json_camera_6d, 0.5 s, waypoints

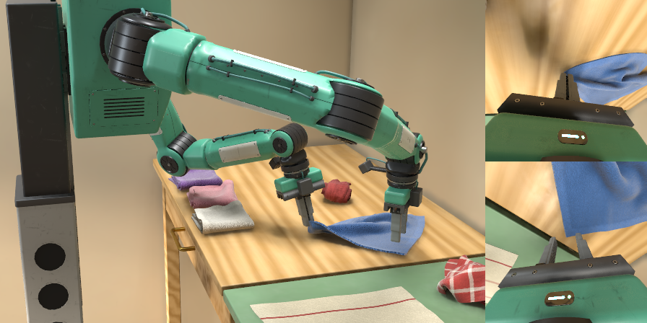R 359 163 1640, 2 93 36, 45 -33 83, 39. L 162 145 1757, 24 95 22, 91 -30 28, 3. Base. Camera 846, 0 -95 -30
{"right": {"position": [0.359, 0.163, 1.640], "rotation": [-0.893, -0.141, 0.428, 0.450, -0.329, 0.830], "gripper": 0.039}, "left": {"position": [0.162, 0.145, 1.757], "rotation": [-0.328, -0.133, 0.935, 0.913, -0.297, 0.278], "gripper": 0.003}, "base": [0.000, 0.000, 0.000]}

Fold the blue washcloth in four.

{"right": {"position": [0.363, 0.190, 1.661], "rotation": [-0.893, -0.140, 0.428, 0.450, -0.331, 0.830], "gripper": 0.039}, "left": {"position": [0.161, 0.145, 1.757], "rotation": [-0.329, -0.132, 0.935, 0.913, -0.298, 0.279], "gripper": 0.003}, "base": [0.000, 0.000, 0.000]}
